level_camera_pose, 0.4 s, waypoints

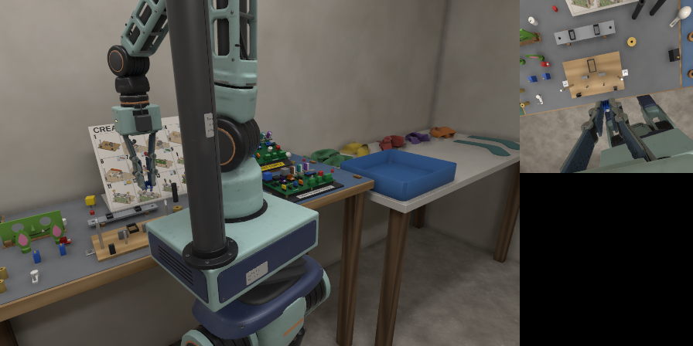R -295 266 748, -1 100 -1, 78 1 62, 14. Base. Camera 448, -1 33 94, 100 3 0
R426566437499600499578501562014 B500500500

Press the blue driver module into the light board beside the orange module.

R457567463500600500579500561000
